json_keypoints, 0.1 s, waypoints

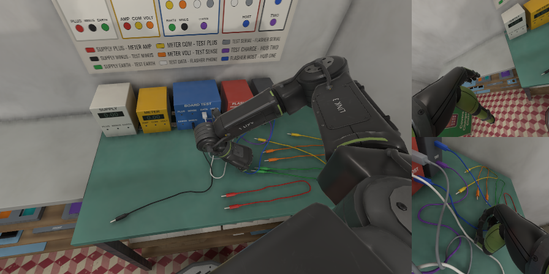R 365 -321 -2, 17 -12 -98, -57 -82 0, 0, tips 19 37 107, 21 50 108, 6 45 63, -10 43 56, -22 42 51. L 332 327 258, 0 0 -100, -100 0 0, 96, tips 15 12 123, 21 -106 124, 4 -106 125, -13 -107 122, -28 -104 102. Base. Head -29 49. Camera 89 -37 578, 57 -32 -76, -49 -87 0
{"right": {"points": [344.7, -306.9, 115.0, 370.8, -313.1, -2.4, 359.4, -329.6, -2.3], "thumb": [18.7, 37.5, 106.7], "index": [21.4, 50.4, 108.2], "middle": [6.4, 44.8, 62.9], "ring": [-9.7, 43.0, 55.8], "little": [-21.8, 41.9, 50.8]}, "left": {"points": [332.6, 327.3, 378.2, 274.2, 326.9, 258.4, 390.2, 326.8, 258.1], "thumb": [15.0, 12.0, 123.1], "index": [21.1, -105.7, 124.2], "middle": [4.0, -106.2, 125.3], "ring": [-12.5, -106.9, 121.5], "little": [-28.1, -104.4, 102.2]}, "base": [0.0, 0.0, 0.000], "head": [-0.510, 0.864]}

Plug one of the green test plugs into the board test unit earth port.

{"right": {"points": [344.3, -307.9, 115.0, 370.6, -313.4, -2.4, 359.4, -330.0, -2.4], "thumb": [17.0, 35.5, 105.8], "index": [19.2, 53.3, 106.2], "middle": [6.4, 43.8, 66.9], "ring": [-10.7, 43.0, 58.8], "little": [-20.8, 41.0, 53.8]}, "left": {"points": [333.1, 327.1, 378.0, 274.9, 327.3, 258.1, 390.9, 327.2, 257.9]}, "base": [-0.8, 0.3, 0.000], "head": [-0.522, 0.864]}
